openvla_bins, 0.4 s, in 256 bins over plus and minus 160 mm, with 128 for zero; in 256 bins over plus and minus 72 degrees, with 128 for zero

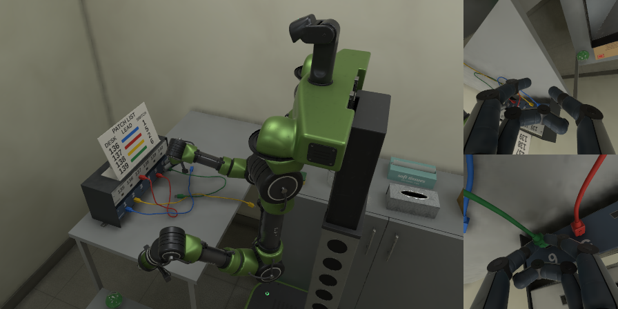R -293 58 1642, -52 43 73, -71 25 -66, 0, tips 0 -11 146, 12 12 143, -12 -22 97. L -254 343 1174, -13 27 95, -83 50 -25, 5, tips 0 21 146, 12 -23 146, -12 22 97. Base. Camera 1998, 0 -80 -60

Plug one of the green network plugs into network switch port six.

125 127 129 128 128 128 0 128 128 128 128 128 128 128 128 128 128 128 128 128 128 128 9 128 128 128 128 128 128 128 128 128 128 128 128
